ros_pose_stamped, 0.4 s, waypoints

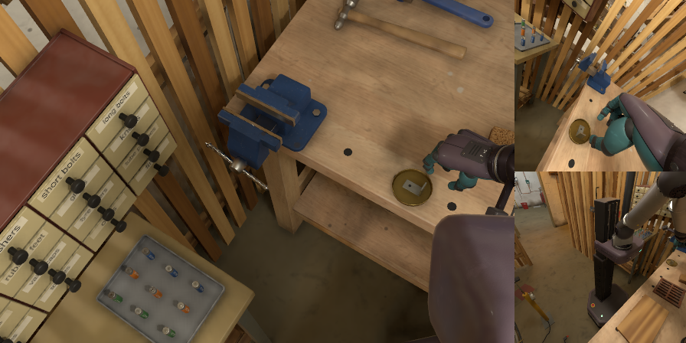R 308 308 159, 1 13 -99, 10 99 14, 18, tips 15 24 125, 15 70 126, 6 44 74, -9 40 66, -21 39 59. Camera -142 266 1098, 28 32 -91, 55 -82 -12
pose: {position: {x: 0.3077, y: 0.3085, z: 0.1588}, orientation: {x: 0.052, y: 0.996, z: 0.068, w: 0.001}}
gripper: {position: 0.0182}
thumb: {thumb_x: 0.0147, thumb_y: 0.0236, thumb_z: 0.1246}
index: {index_x: 0.0152, index_y: 0.0699, index_z: 0.1259}
middle: {middle_x: 0.0064, middle_y: 0.0437, middle_z: 0.0742}
ring: {ring_x: -0.0095, ring_y: 0.0396, ring_z: 0.0657}
little: {little_x: -0.0212, little_y: 0.0393, little_z: 0.0593}

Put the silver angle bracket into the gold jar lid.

finished: true
